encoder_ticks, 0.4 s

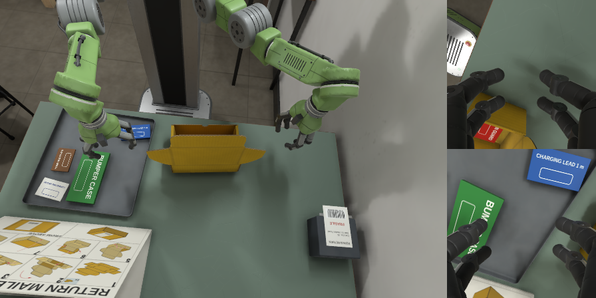R joints -19 2 84 23 54 -141 -42, 532 -45 112, -1 0 -100, -43 90 0, 77, tips 19 -46 147, 18 47 147, -18 47 147, -18 -47 146. L joints 41 1 88 20 126 149 -69, 442 473 123, 2 -14 -99, 86 51 -6, 39, tips 18 28 147, 18 -28 147, -18 -28 147, -18 28 146. Torso joints 677. Base. Camera 825 229 808, -41 6 -91, -7 99 10
1837,2067,3006,2312,2668,447,1568,77,19,-46,147,18,47,147,-18,47,147,-18,-47,146,2516,2058,3054,2271,3485,3746,1267,39,18,28,147,18,-28,147,-18,-28,147,-18,28,146,677,0,0,2048

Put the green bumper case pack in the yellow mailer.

1934,2174,2898,2268,2600,543,1676,77,19,-46,147,18,47,147,-18,47,147,-18,-47,147,2516,2058,3055,2271,3485,3747,1267,40,18,28,147,18,-28,147,-18,-28,147,-18,28,146,677,0,0,2048
